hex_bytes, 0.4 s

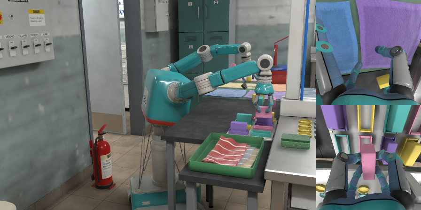R 464 404 1497, 0 100 0, 91 0 42, 34, tips 0 -22 122, 24 0 123, 0 25 122, -22 0 122. L 604 399 2285, 19 98 7, 92 -21 33, 43, tips 0 28 123, 97 0 108, 0 -29 123, -96 0 108. Base. Camera 509, -1 24 97, 100 3 0

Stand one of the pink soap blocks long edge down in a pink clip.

7817A492F7FD81B8A0D8A800800800800800800800800800800800800800800800800800800A76800800800800800800800800800800800800800800800
